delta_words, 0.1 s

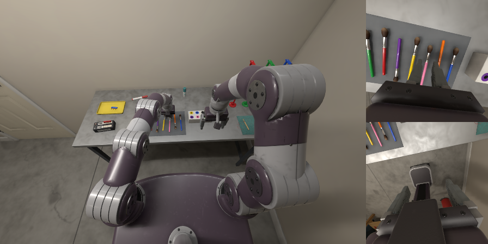R 145 580 372, 0 100 0, 100 0 5, 94. L -103 817 603, -1 99 16, 100 0 6, 27. Camera 883, 0 83 56, 100 0 0

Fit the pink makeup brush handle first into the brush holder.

R right 0 L right 3 down 31 away 7 cw 1
